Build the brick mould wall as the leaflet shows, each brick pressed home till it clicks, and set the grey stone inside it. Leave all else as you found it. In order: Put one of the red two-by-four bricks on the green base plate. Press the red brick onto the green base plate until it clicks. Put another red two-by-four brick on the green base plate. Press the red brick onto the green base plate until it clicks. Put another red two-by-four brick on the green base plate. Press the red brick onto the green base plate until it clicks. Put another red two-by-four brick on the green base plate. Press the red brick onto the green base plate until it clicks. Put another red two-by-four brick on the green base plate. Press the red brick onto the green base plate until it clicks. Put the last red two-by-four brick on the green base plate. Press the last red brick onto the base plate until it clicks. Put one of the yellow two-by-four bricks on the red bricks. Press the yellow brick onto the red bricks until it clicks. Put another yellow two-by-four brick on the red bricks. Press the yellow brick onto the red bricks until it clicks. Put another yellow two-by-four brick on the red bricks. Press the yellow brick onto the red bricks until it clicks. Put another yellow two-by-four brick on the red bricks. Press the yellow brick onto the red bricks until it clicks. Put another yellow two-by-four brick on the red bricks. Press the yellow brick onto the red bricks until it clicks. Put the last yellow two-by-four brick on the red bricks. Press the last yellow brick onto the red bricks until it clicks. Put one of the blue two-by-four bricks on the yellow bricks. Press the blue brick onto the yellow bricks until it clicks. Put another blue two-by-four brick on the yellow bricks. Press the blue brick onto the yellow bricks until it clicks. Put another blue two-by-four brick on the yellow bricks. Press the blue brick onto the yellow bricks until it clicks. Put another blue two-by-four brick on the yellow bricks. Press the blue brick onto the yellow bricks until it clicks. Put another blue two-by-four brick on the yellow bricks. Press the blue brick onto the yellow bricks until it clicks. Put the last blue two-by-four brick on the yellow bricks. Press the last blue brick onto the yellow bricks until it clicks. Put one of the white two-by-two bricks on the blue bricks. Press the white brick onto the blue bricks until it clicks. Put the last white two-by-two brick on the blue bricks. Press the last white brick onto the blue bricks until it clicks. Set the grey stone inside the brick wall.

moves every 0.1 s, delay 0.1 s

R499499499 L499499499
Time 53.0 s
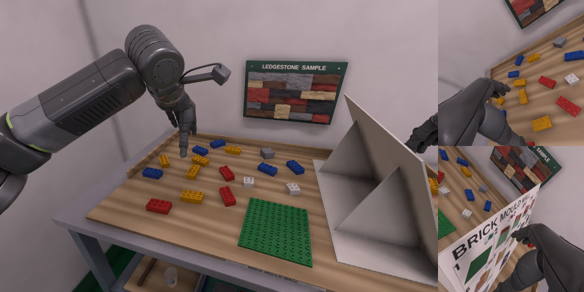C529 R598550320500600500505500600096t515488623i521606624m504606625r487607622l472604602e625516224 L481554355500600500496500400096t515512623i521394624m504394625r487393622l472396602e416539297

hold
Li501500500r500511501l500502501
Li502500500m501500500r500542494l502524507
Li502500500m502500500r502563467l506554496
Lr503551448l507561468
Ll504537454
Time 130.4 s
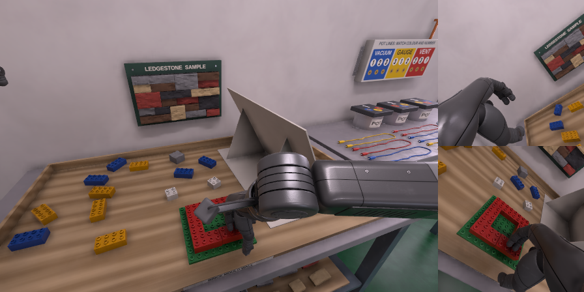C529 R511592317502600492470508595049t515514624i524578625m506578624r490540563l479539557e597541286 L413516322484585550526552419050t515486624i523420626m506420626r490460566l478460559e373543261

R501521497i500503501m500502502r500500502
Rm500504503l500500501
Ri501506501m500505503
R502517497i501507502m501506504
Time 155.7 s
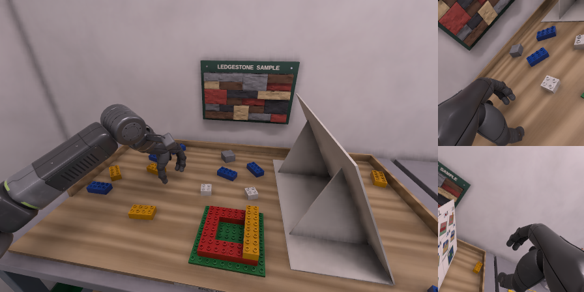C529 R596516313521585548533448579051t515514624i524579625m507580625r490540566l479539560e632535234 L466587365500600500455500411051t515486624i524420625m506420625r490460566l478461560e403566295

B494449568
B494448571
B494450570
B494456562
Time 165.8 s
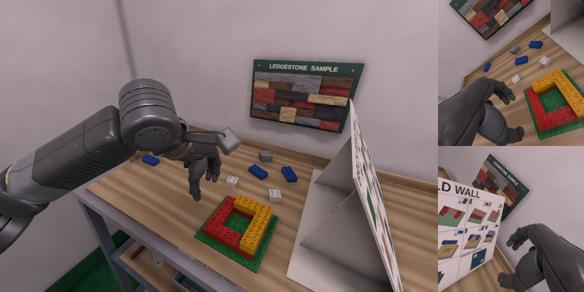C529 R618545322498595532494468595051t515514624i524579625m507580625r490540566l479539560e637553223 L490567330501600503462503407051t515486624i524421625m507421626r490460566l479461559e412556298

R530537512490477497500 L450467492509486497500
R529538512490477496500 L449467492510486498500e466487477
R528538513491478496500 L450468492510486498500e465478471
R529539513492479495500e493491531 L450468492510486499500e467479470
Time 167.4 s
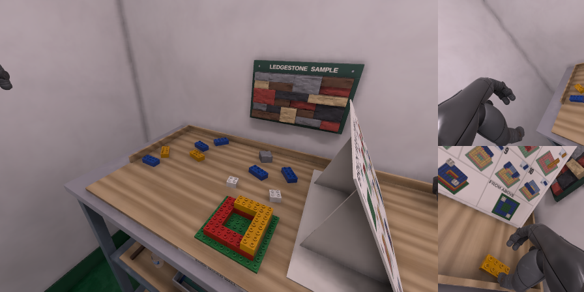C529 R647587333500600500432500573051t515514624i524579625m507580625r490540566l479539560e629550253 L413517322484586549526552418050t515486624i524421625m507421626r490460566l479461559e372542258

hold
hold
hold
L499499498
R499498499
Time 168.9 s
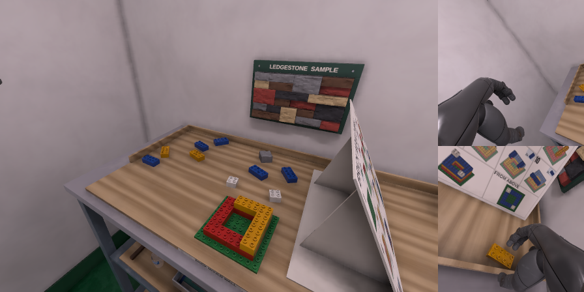C529 R652588328508599491434513574051t515514624i524579625m507580625r490540566l479539560e629549252 L411516321484585550527552419050t515486624i524421625m507421626r490460566l479461559e372542257

R504511495
R500510499 L499500499
R498506499
R495502501
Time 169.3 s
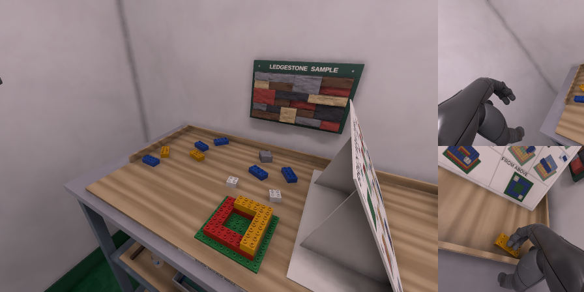C529 R655592325513598485435520573051t515514624i524579625m507580625r490540566l479539560e630550251 L411516321484585550527552419050t515486624i524421625m507421626r490460566l479461559e372542257

R492500503
R490500505
R490499505
R493495503m499500500
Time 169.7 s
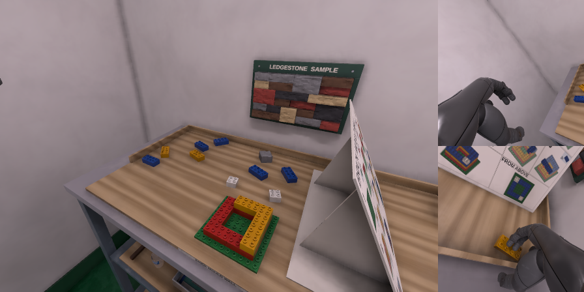C529 R653593327513598485435520574050t515514624i524579625m507579625r490540566l479539560e630551251 L411516321484585550527552419050t515486624i524421625m507421626r490460566l479461559e372542258

R496491501501500501500m499501500
R492485502505500504500
R486482505509500507500
R482485507510500509500
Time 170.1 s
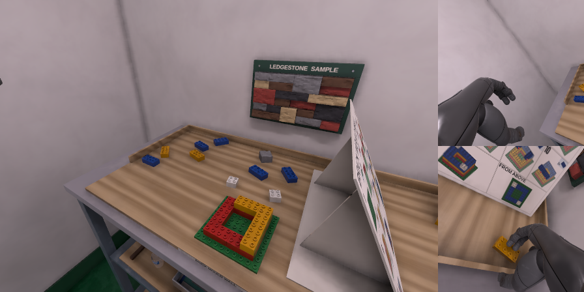C529 R650590328511599488435517574050t515514624i524579625m506580625r490540566l479539560e630550250 L411516321484585550527552419050t515486624i524421625m507421626r490460566l479461559e372542257

R483491507509500509500
R489496503506500506500
hold
R499498499
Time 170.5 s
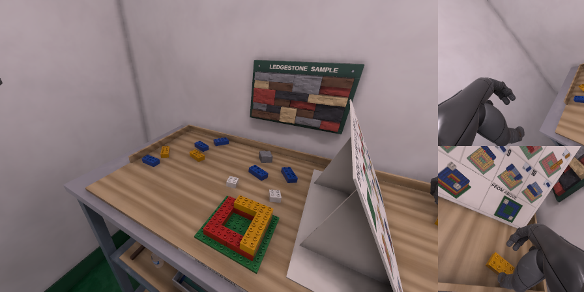C529 R644587331501600499434501575050t515514624i524579625m506580625r490540566l479539560e632552247 L411516321484585550527552419050t515486624i524421625m507421626r490460566l479461559e372542257

hold
hold
R501512499500506500500t500505500i500495500m501495500
R502524499500510500500
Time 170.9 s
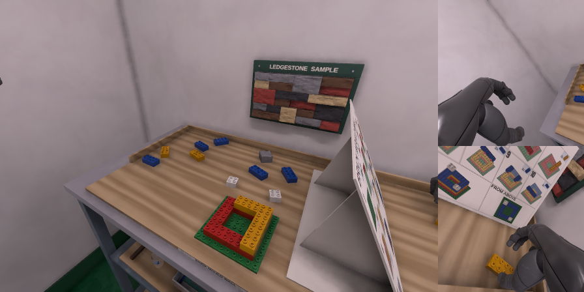C529 R644587331500600500434500575050t515514624i524579625m506580625r490540566l479539560e632552247 L411516321484585550527552419050t515486624i524421625m507421626r490460566l479461559e372542257

R503528498500509500500t500505500i500495500m500495500
R501521499t500504500i500495500m500495500
R499513500t500504500i500495500m500495500
R499505499t500504500i500495500m500495500
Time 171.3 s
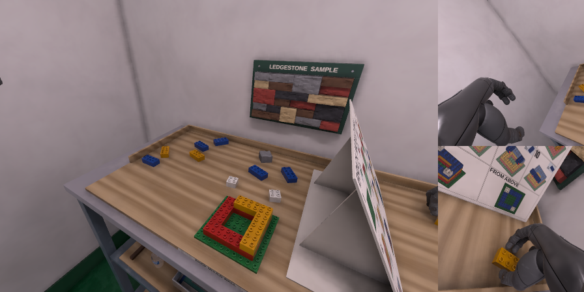C529 R644597331500600500442500582037t515520624i524572625m506573625r490540566l479539560e633555243 L411516321484585550527552419050t515486624i524421625m507421626r490460566l479461559e372542258

R499500499t500504500i500495500m500495500
Rt500504500i500495500m500495500
Rt500504500i500495500m500495500
R500498499t500503499i499499499m500499499
R500490499t501510498i499497499m500497499r500500498l500501498
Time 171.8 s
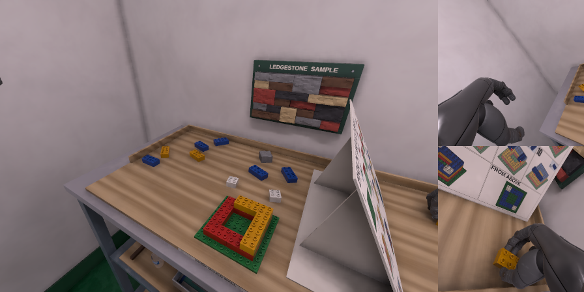C529 R644598331500600500442500581029t515523625i524567626m506567626r490540566l479539560e633556242 L411516321484585550527552419050t515486624i524421625m507421626r490460566l479461559e372542258

R499481499t501516496i499495498m500495497r500500497l501500497e499492500
R498470498t501516496i499493498m499493497l501501497e499488501
R494466494i499491498m499492497r500500497l501501497
R480472482r500500497
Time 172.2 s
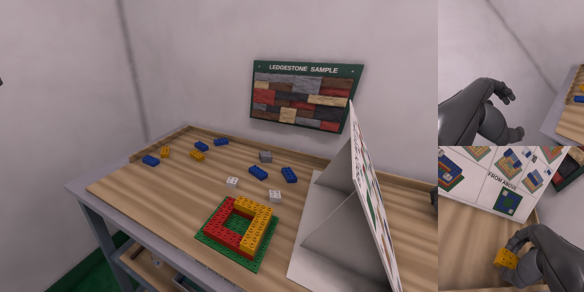C529 R644592331500600500442500581027t515525624i524567625m506567625r490540563l479539557e633554243 L411516321484585550527552419050t515486624i524421625m507421626r490460566l479461559e372542257

R465482470l500500498
R463491466t501515496i499492498r500500497l500500498
R470496473
R483499484m500493498r500501497l500501498
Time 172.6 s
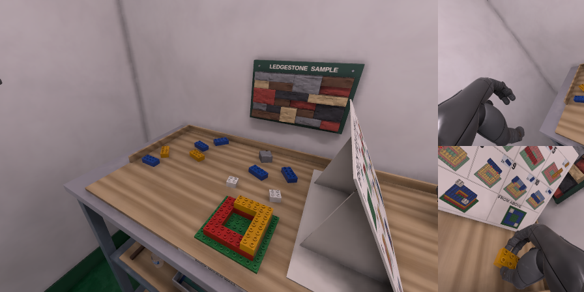C529 R634584322501600500442500581027t515525624i524566625m506567625r490540560l479540554e636554231 L411516321484585550527552419050t515486624i524421625m507421626r490460566l479461559e372542258

hold
R499499499
R499499500r499501498l500501498
hold
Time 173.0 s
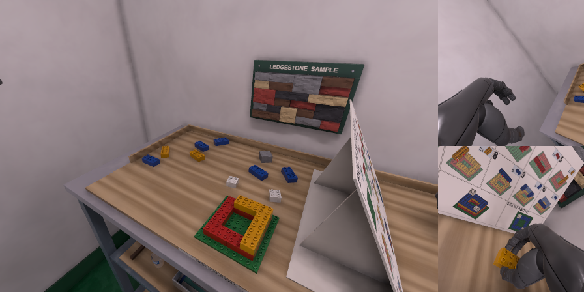C529 R630584318500600500442500582027t515525624i524567625m506567625r490541557l479541552e637555227 L411516321484585550527552419050t515486624i524421625m507421626r490460566l479461559e372542258

B500502498
B499509490
B499519477
B498530464
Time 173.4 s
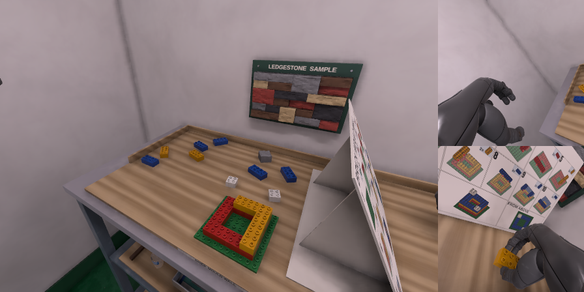C529 R629585318500600500442500581027t515525624i524567625m506567625r490542556l478542551e636555227 L411516321483585550527552419050t515486624i524421625m507421626r490460566l479461559e371542257

B498540453
B498548443
B498555435
B498560429
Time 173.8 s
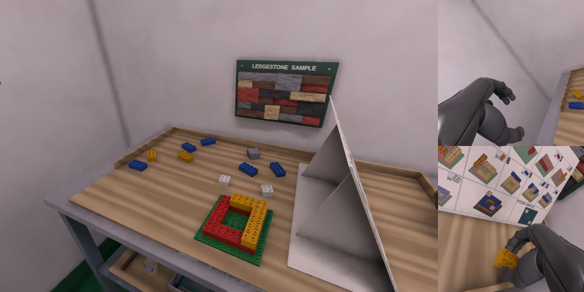C529 R629584318500600500442500581027t515525624i524567625m506567625r490542556l478542551e636555227 L411516321484585550527552419050t515486624i524421625m507421626r490460566l479461559e371542257

B499564424
B499565423
B499564424
B499562427
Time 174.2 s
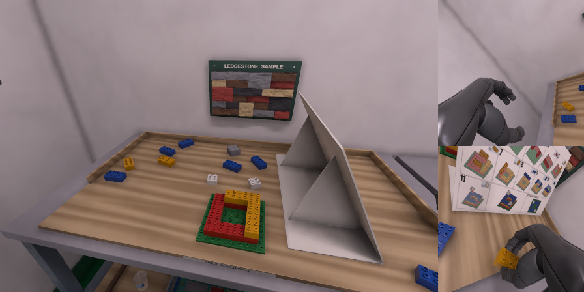C529 R629584318500600500442500581027t515525624i524567625m506567625r490542556l478542551e634555223 L411516321484585550527552419050t515486624i524421625m507421626r490460566l479461559e369542262

B499559430
B498552437
B498544447
B498536457
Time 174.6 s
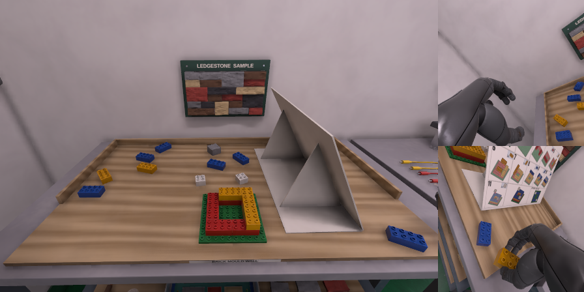C529 R630584318500600500442500582027t515525624i524567625m506567625r490542556l478542551e638555227 L411516321484585550527552419050t515486624i524421625m507421626r490460566l479461559e373542258

B499526469
B499515482
hold
hold
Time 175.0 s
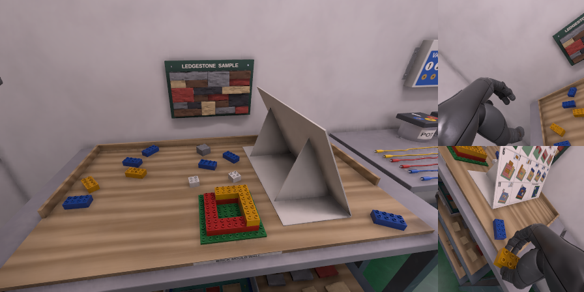C529 R630584318500600500442500581027t515525624i524567625m506567625r490542556l478542551e638555227 L412517321484585550527552419050t515486624i524421625m507421626r490460566l479461559e373542258

hold
hold
hold
hold
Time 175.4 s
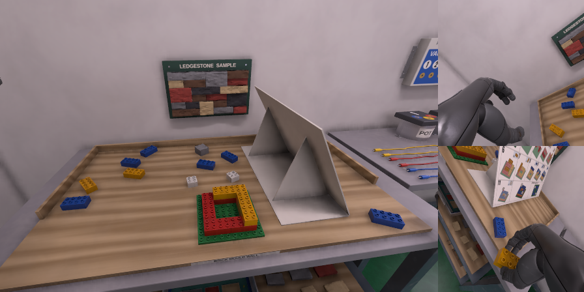C529 R629584318500600500442500582027t515525624i524567625m506567625r490542556l478542551e636555227 L411516321483585550527552419050t515486624i524421625m507421626r490460566l479461559e371542258

hold
hold
R485498496500501500500
R469498493500502500500
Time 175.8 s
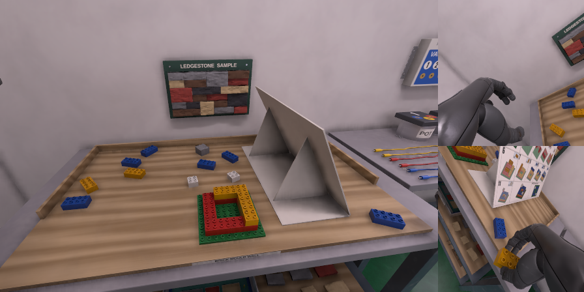C529 R629584318500600500442500581027t515525624i524567625m506567625r490542556l478542551e637555227 L411516321484585550527552419050t515486624i524421625m507421626r490460566l479461559e372542258

R453497490500504500500
R444497488500506500500
R438496487500507500500
R438496488500507500500
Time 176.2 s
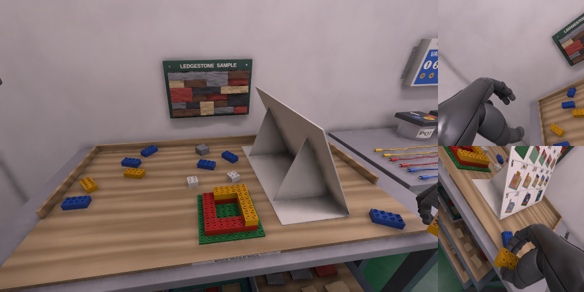C529 R613584315500600500446500584027t515525624i524567625m506567625r490542556l478542551e637556223 L411516321484585550527552419050t515486624i524421625m507421626r490460566l479461559e372542258

R438497491500507501500
R437498496500507501500
R437498501500508501500e496488531
R437498505500509500500e493483541
